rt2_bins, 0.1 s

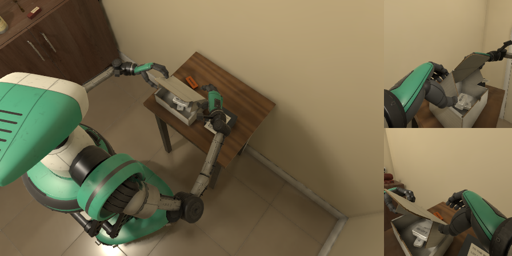R 556 -115 953, 10 73 -68, 84 30 45, 57, tips 15 10 125, 21 82 125, 4 82 125, -12 83 122, -28 85 110. L 518 104 910, 5 -88 -47, -75 28 -61, 59, tips 15 -10 124, 21 -84 125, 4 -84 126, -13 -82 122, -28 -84 109. Base. Camera 56 -476 1998, 31 26 -92, 64 -77 0

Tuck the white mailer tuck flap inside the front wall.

0 131 131 138 119 131 120 87 128 127 128 128 130 128 128 129 128 128 130 128 128 130 128 127 128 127 125 127 130 60 128 134 127 128 123 128 128 123 128 128 123 128 128 124 128 128 128 128
